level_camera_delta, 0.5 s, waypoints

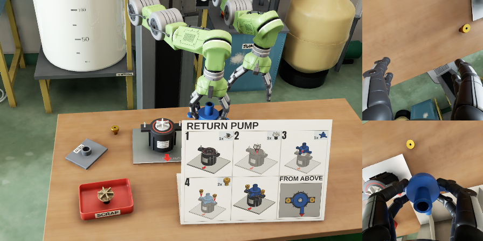R 132 829 994, 0 100 -1, 98 0 -19, 55, tips 19 -35 146, 18 36 146, -18 36 146, -18 -35 146. L 287 847 1159, -10 99 -6, -96 -8 26, 126, tips 18 74 147, 18 -74 147, -18 -74 147, -18 74 147. Base. Camera 1833, 3 65 76, 100 -5 0

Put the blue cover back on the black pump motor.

R385476494501469502485t500511498i500484497m500484497r500516496 L500500500500500500500 B500500500
